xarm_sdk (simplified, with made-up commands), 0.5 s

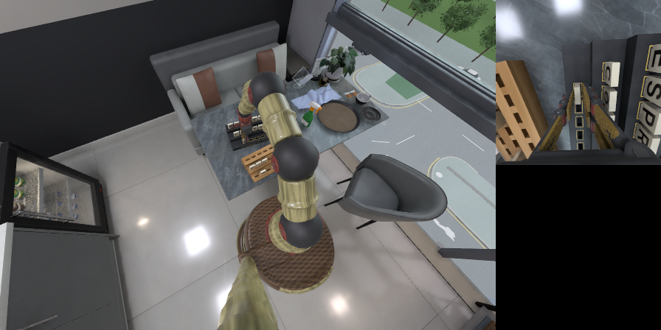R 669 -19 58, 0 0 -100, 100 3 0, 19. Base. Camera 40 172 1017, 41 -14 -90, -31 -95 0
arm.set_servo_cartesian([669.2, -19.1, 57.7, -180.0, 0.1, 91.7])
arm.set_gripper_position(123)
base.move(0.0, 0.0, 0.0)

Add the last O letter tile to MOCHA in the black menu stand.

arm.set_servo_cartesian([633.5, -14.8, 111.3, -180.1, 0.2, 93.4])
